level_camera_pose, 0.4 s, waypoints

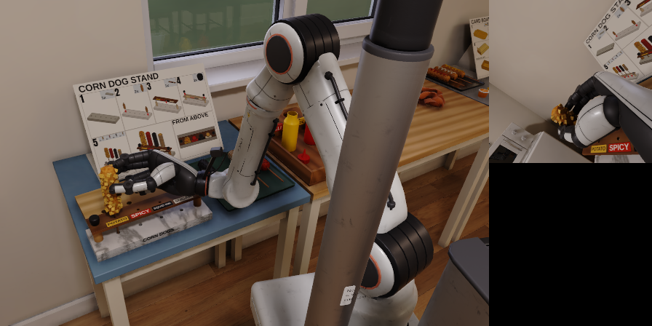R -278 566 738, -84 0 -54, -54 -5 84, 35, tips 23 37 177, 30 94 178, 6 94 178, -14 57 93, -31 56 85. Base. Camera 749, 2 56 83, 100 -4 0
R430641435416500446446495584035t500500500i500500500m500500500r500500500l500500500 B500500500

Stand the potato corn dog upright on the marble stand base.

R430642434416500446446495584060t496481498i500509500m501508498l501500500 B500499500
